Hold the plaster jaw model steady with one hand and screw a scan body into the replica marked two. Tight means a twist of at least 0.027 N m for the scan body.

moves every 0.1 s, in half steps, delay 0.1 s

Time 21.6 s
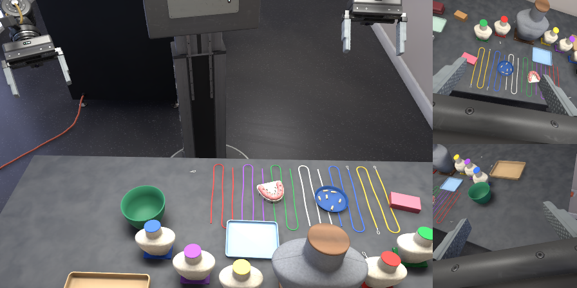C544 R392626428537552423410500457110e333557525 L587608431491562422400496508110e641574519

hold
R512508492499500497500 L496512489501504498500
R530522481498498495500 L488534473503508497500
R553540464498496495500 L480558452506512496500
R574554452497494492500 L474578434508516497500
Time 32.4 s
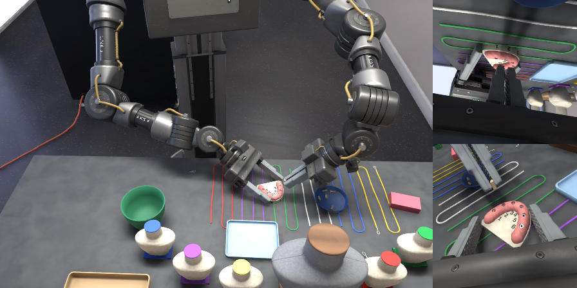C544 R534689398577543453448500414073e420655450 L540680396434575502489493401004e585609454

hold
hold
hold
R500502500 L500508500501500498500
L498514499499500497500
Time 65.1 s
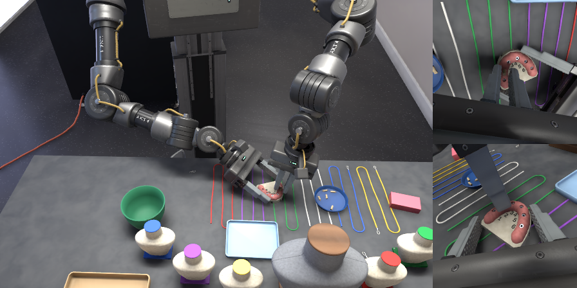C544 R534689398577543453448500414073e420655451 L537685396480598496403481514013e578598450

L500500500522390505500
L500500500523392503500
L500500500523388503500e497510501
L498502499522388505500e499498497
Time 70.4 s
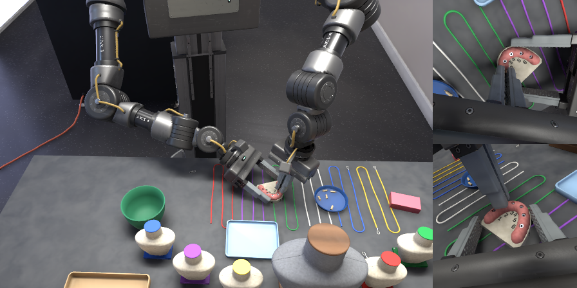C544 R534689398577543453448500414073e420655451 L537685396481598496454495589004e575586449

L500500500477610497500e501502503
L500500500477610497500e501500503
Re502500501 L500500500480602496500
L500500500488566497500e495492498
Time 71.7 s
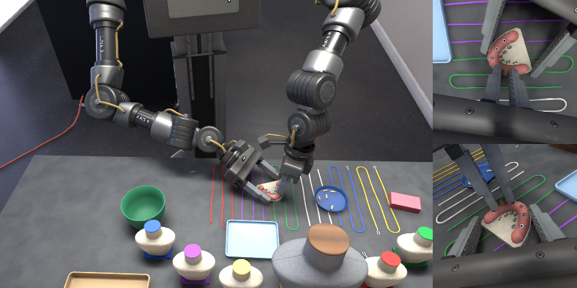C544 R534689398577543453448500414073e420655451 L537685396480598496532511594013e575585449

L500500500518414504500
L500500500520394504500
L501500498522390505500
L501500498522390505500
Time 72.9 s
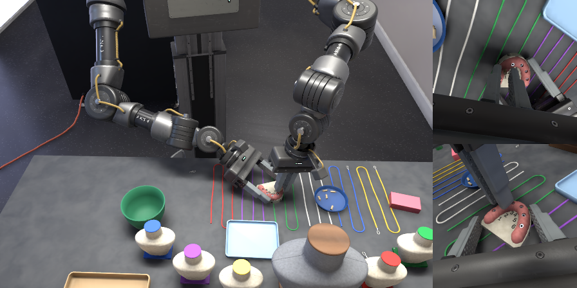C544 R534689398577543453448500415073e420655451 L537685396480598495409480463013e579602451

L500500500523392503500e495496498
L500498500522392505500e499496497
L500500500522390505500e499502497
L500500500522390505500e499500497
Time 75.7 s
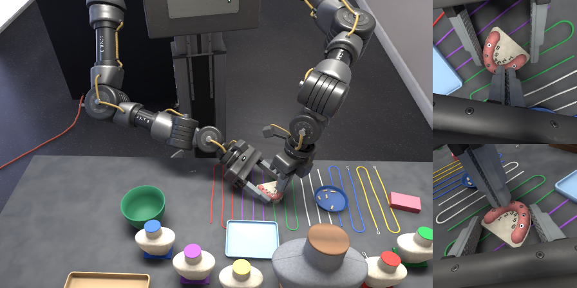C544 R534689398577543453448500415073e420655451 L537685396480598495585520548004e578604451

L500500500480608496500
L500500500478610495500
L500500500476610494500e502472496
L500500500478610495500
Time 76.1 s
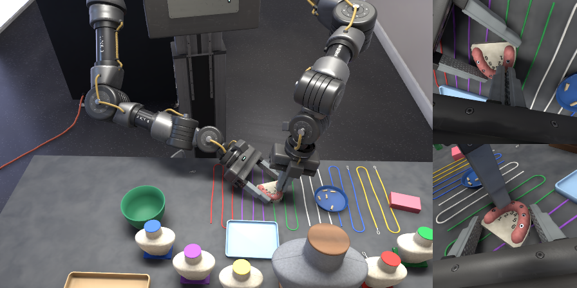C544 R534689398577543453448500415073e420655451 L537685396480598496594518470004e579599450

L500500500478612495500
L500500500478610495500
L498500499478608495500
L498500499478610495500e490470498
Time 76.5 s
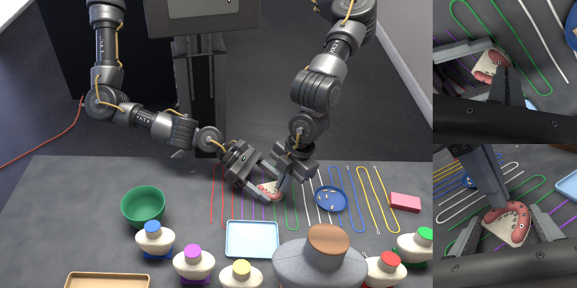C544 R534689398577543453448500414073e420656451 L537685396480598496542505409004e578594449

L498500499478610495500
L498500499478610495500
L498500499477610497500
L498500499477610497500
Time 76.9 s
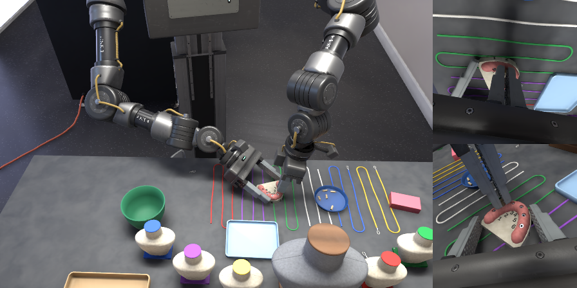C544 R534689398577543453448500415073e420656451 L537685396481598496463489408004e576588449

L498500499477610497500e499486497
L500500500478610495500e501498498
L500500500478610495500e500502500
L500500500476612496500e504498502
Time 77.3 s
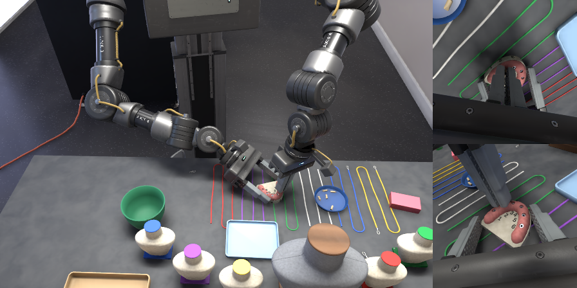C544 R534689398577543453448500415073e420655451 L537685396481598496408481466004e575587449

Re501500498 L501500498477610497500e502498501
L501500498477610497500e502498501
L498500499478612495500e498500499
L498500499478612495500e501502498
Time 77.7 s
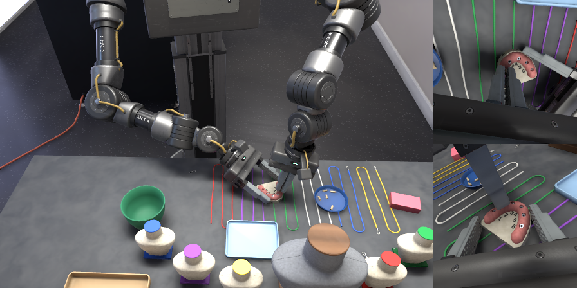C544 R534689397577543453448500415073e420656451 L537685396480598496412484546004e575586449

R502502501 L498500499478612495500e498502499
L500500500477610497500e504502502
L500500500477610497500e504500502
L500500500478610495500e500500500
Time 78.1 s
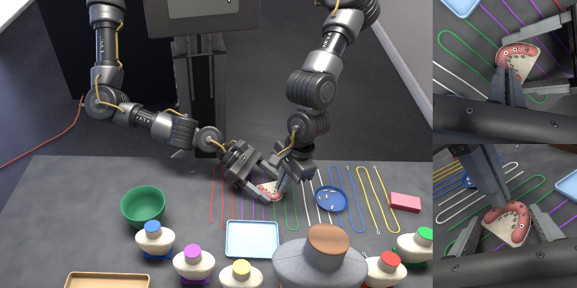C544 R534689397577543453448500415073e420655451 L537685396480598495474499597004e575586449

L500500500480602496500
L500500500488564497500
hold
hold
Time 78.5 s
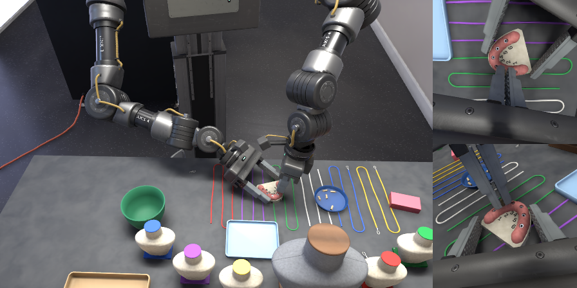C544 R534689397577543453448500415073e420655451 L537685396481598496532510594004e574585448

hold
L500500500500500500512
hold
hold
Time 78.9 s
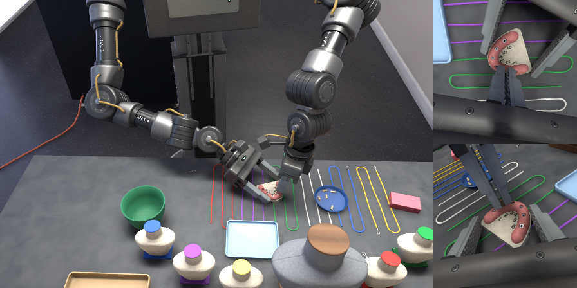C544 R534689397577543453448500415073e420655451 L537685396481598496532510594016e574585448

hold
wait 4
L504490500
L506478501499500502504
L508464501494500504500
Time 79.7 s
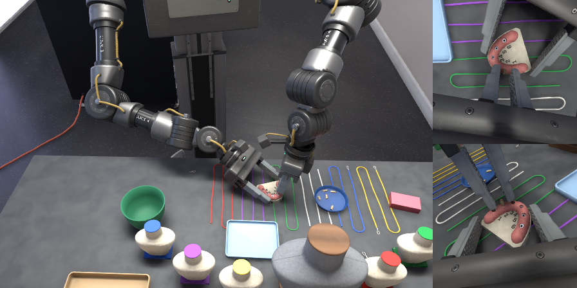C544 R534689397577543453448500415073e420655451 L538683396480598496532511594016e575583449

L509454504487498505519
L513444510482496507500
L516436518478496510517
L518426528475496511500
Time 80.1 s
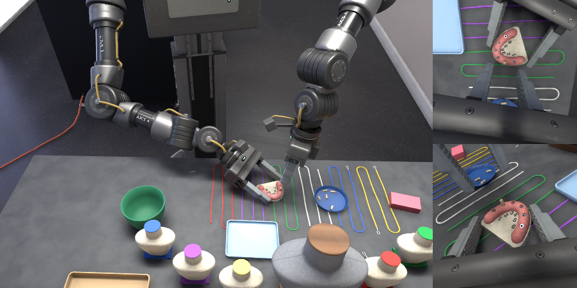C544 R534689397577543453448500415073e420655451 L540671398476595483529524592049e589575455

L520426533475496511512
L518436528478496510500
L513454521481496509500
L504474511489498506500
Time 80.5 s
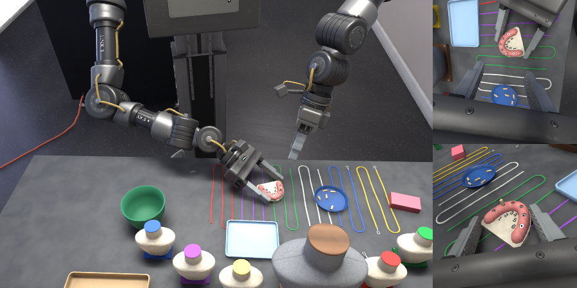C544 R534689398577543453448500415073e420655451 L544658404470589466524542588061e605568466

hold
hold
L501502498
hold
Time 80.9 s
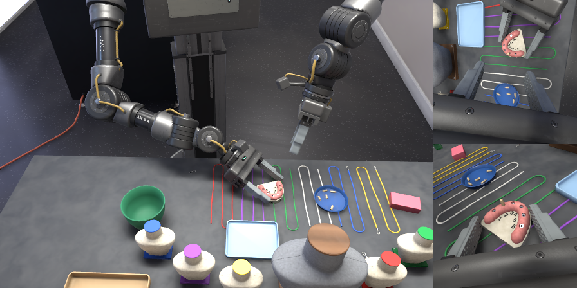C544 R534689398577543453448500415073e420655451 L544657404469588465524543587061e606568467

hold
hold
L503502499
hold
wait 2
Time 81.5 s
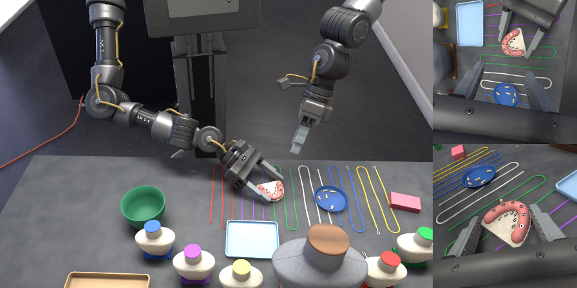C544 R534689398577543453448500415073e420655451 L544657404469588465524543587061e606568467

R500502500500500500516
hold
hold
hold
hold
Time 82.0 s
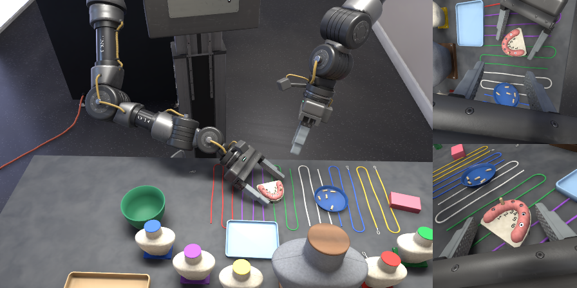C544 R534690398577543453448500415089e420655451 L544657404469588465524543587061e606568467

hold
R497494501
R495484502
R489474506501500503504
R484462511504500506500
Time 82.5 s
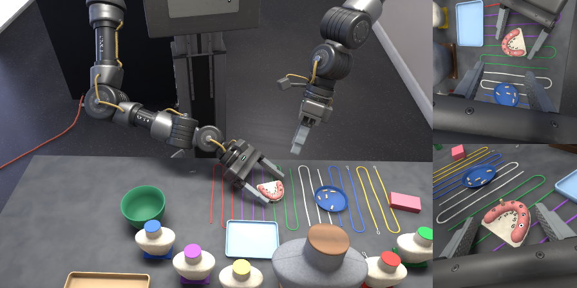C544 R534687398577543453448500415089e418654450 L544657404469588465524543587061e606568467

R476458515508500512500
R464454521512500518500
R454452530514500522500
R445450535515500524500
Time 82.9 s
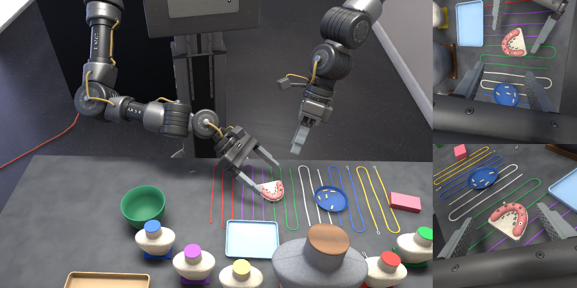C544 R527678402572553456448500415093e413647445 L544657404469588465524543587061e606568467

R446456533515498524500
R453464527515498524500
R469478517511500520500
R486490507
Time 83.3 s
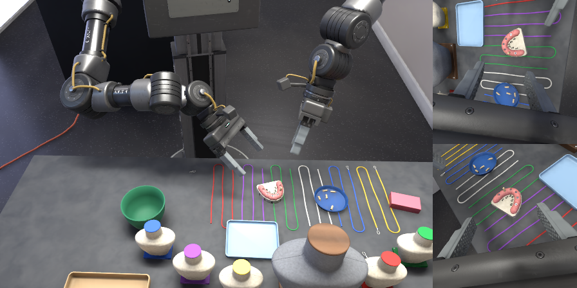C544 R517669408563568462448500414093e412637438 L544657404469588465524543587061e606568467

R497500503503500503500
hold
R500500500
hold
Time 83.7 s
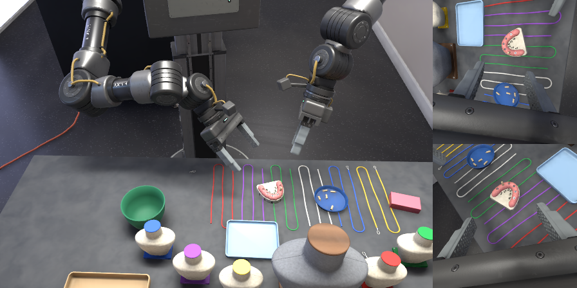C544 R516669409561570463448500415093e413636437 L544657404469588465524543587061e606568467

hold
hold
hold
hold
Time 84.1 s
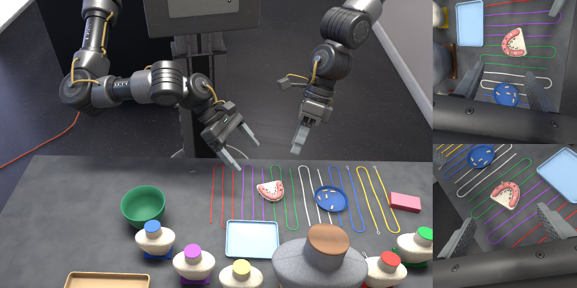C544 R516669409561571463448500415093e413636437 L544657404469588465524543587061e606568467

hold
hold
hold
hold
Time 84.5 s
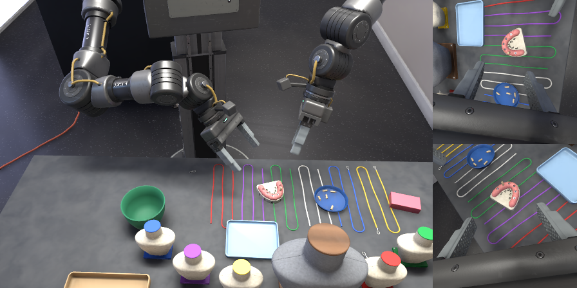C544 R516669409561571463448500415093e413636437 L544657404469588465524543587061e606568467

hold
hold
hold
hold
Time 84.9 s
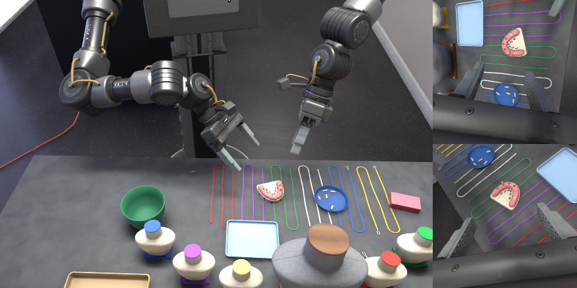C544 R516669409561571463448500415093e413636437 L544657404469588465524543587061e606568467

done
